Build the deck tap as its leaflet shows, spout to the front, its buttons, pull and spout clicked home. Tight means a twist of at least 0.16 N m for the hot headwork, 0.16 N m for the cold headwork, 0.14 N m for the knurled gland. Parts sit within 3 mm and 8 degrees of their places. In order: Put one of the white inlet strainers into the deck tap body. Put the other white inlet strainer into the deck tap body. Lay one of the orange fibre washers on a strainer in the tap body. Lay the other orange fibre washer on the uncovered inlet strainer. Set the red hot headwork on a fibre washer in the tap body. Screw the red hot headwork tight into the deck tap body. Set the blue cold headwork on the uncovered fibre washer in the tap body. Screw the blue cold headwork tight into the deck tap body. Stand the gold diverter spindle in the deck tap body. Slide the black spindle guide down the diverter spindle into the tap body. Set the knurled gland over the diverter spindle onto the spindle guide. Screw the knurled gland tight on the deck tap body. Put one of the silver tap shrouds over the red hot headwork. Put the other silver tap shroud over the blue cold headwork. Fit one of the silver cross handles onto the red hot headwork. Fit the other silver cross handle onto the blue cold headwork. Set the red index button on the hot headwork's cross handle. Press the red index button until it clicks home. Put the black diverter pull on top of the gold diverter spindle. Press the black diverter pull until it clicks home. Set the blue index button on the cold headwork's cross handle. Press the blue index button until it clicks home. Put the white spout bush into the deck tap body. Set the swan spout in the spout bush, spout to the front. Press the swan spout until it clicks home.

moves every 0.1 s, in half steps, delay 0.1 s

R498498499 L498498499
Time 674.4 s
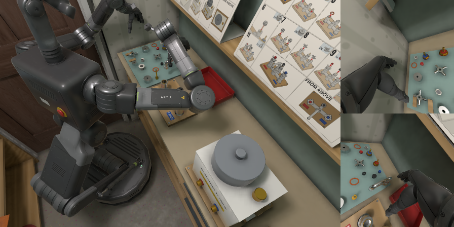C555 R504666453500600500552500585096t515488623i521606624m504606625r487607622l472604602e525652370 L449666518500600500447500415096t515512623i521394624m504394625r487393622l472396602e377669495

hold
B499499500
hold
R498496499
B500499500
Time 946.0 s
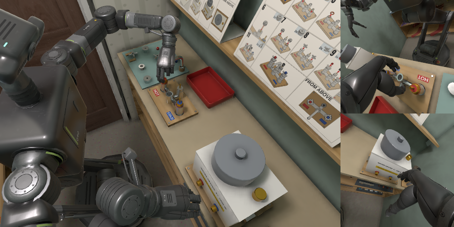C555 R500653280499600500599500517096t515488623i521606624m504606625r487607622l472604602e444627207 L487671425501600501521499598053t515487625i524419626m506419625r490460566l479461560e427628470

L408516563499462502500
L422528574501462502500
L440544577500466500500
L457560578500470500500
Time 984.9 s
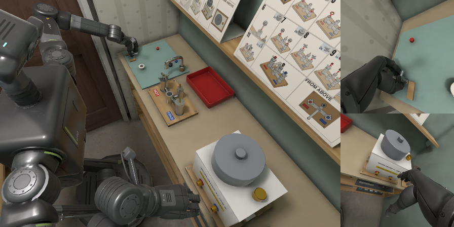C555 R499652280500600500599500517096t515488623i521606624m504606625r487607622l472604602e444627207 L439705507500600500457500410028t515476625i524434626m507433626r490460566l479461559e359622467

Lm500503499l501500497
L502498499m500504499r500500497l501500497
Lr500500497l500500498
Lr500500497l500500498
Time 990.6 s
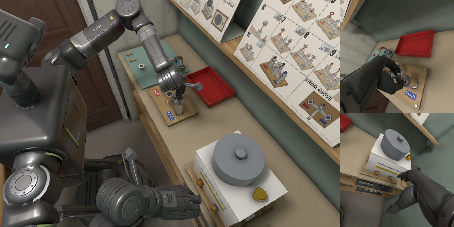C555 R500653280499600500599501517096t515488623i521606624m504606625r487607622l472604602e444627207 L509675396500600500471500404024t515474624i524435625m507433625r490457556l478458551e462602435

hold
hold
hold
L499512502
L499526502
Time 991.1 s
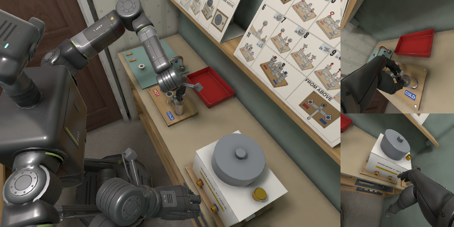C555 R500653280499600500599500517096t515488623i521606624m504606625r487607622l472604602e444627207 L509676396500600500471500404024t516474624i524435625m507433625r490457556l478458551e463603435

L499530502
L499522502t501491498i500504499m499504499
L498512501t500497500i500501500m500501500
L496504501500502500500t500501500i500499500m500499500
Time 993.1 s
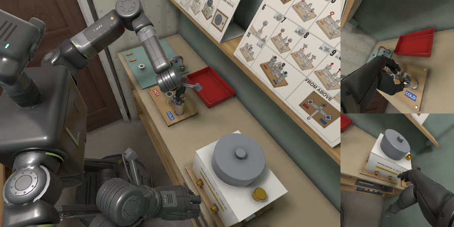C555 R500653280499600500599501517096t515488623i521606624m504606625r487607622l472604602e444627207 L508674399500600500469500405031t515476624i524430625m507430625r490460566l479461559e460601438

L477460589500510500500t500499500i500502500m500501500
L472476602500512500500t500495499i500504500m500503500r500500499l500500499
L472484607500514500500t500499500i500501500m499500500r499500500l500500501e412504583
L472490609500516500500t500496499i500502499m500502499r500500499l500499500e405510579
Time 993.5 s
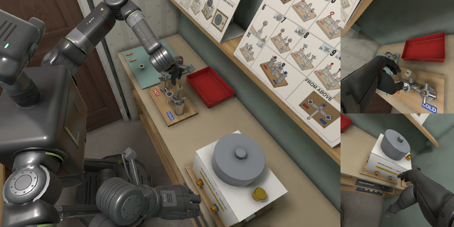C555 R500653280499600500599500517096t515488623i521606624m504606625r487607622l472604602e444627207 L504668416500600500463500407027t515474624i524433625m507431625r490460566l479461559e449600450

L472492607500518500500t500502500i500499500m500500501r500500501l500500501e401516572
L472496607500518500500
L472498607500518500500m500500501
L472502607500518500500
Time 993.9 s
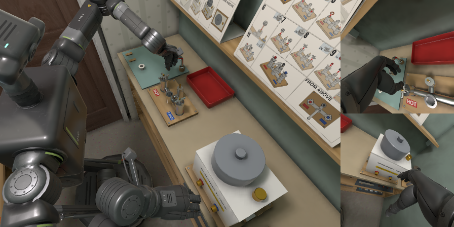C555 R500653280500600500599500517096t515488623i521606624m504606625r487607622l472604602e444627207 L498667438500600500451500413028t515474624i524432625m506431626r490460566l478461560e429604465

L474504606500520500500
L474506606502520499500
L474508606502520499500
L474510606500520500500
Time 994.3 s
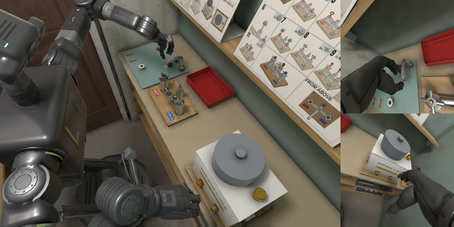C555 R500653280500600500599500517096t515488623i521606624m504606625r487607622l472604602e444627207 L492668459500600500440500420028t515475624i524432625m506432626r490460566l478461560e408614474

L474512606499518498500
L474514606501518498500
L475518604502518499500
L474522602500518500500
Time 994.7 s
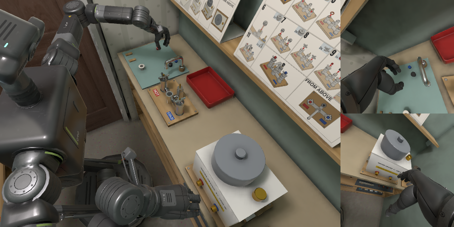C555 R500652280500600500599500517096t515488623i521606624m504606625r487607622l472604602e444627207 L487671481500600500430500429028t515475624i524432625m506432626r490460566l478461560e392625475

L476526601500518500500
L476532601502516499500
L476538599502514499500
L478544592502512499500
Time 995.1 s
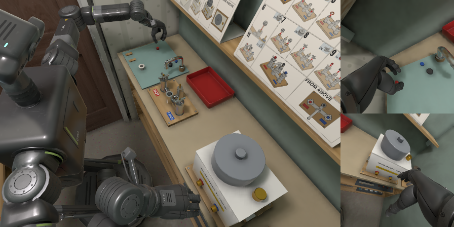C555 R500652280500600500599500517096t515488623i521606624m504606625r487607622l472604602e444627207 L481677502500600500422500438028t515475624i524432625m506432626r490460566l478461560e385629475

L479554588500510500500
L482560572500508500500
L488562552
L495556531
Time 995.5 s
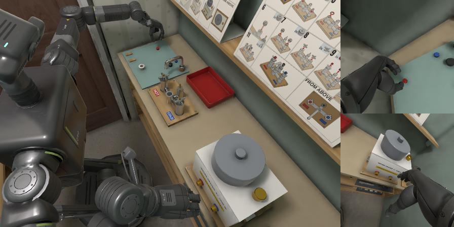C555 R500652281500600500599500517096t515488623i521606624m504606625r487607622l472604602e444627207 L477689519500600499418499443028t515475624i524432625m506432626r490460566l478461560e385629475

L498542513
L499526504
L500510500
hold
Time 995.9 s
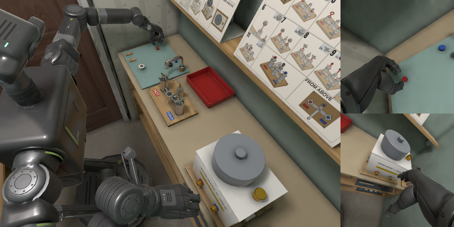C555 R500652281500600500599500517096t515488623i521606624m504606625r487607622l472604602e444627207 L476697522500600500418500443028t515475624i524432625m506432626r490460566l478461560e388629475

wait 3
L501498496
L503498495
hold
hold
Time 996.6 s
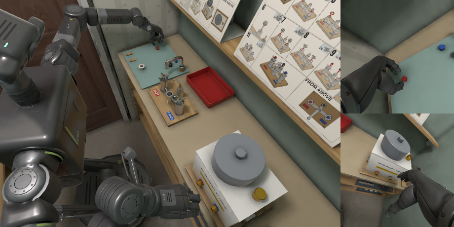C555 R500652281500600500599500517096t515488623i521606624m504606625r487607622l472604602e444627207 L476697522500600500418500443028t515475624i524432625m506432626r490460566l478461560e388629475

L501498498
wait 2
L502510499
L502524499
L500534500
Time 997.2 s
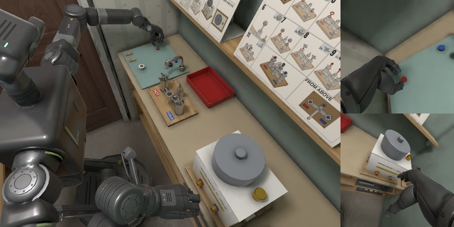C555 R500652280500600500599500517096t515488623i521606624m504606625r487607622l472604602e444627207 L477698521500600500418500443028t515475624i524432625m506432626r490460566l478461560e389629475

L500534500i500501500m500503499
L500526500t500496500i500505500m500506499
L499518498m500505500
L499508498i500505500m500504500
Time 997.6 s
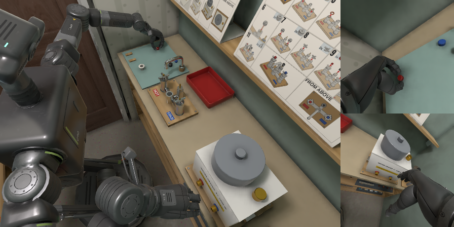C555 R500652281500600500599500517096t515488623i521606624m504606625r487607622l472604602e444627207 L477705522500600500418500443023t515473624i524435625m506436625r490460566l478461560e391629475

Lt500497500i500505500m500504500
L502498499i500505500m500505500
Lt500497500i500505500m500505500
Lt500501500i500505500m500505500
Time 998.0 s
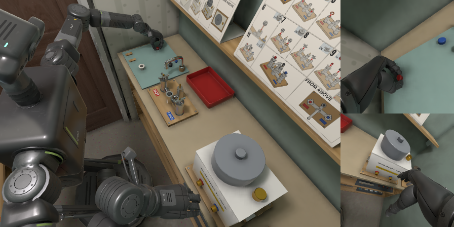C555 R500652280500600500599500517096t515488623i521606624m504606625r487607622l472604602e444627207 L477706522500600500418500443015t515470624i524441626m506441625r490460566l478461560e392629475

Lt500499500i500501500m500501500
Lt500494499i499502499m500501499r500500499l500500499
Lt501488497i499503498m500503498r500500497l501500497
Lt501487497i499504498m500504498
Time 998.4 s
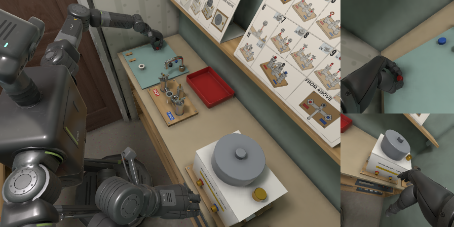C555 R500652280500600500599500517096t515488623i521606624m504606625r487607622l472604602e444627207 L477706522500600500418500443013t515470624i524442626m506442625r490460566l478461559e392629475

Lt501489497i499505498m499505498r500500497l501499497
Li499506498m499506497r500500497l501499497
Lr500500497
Lm500506498r500500497l500500498
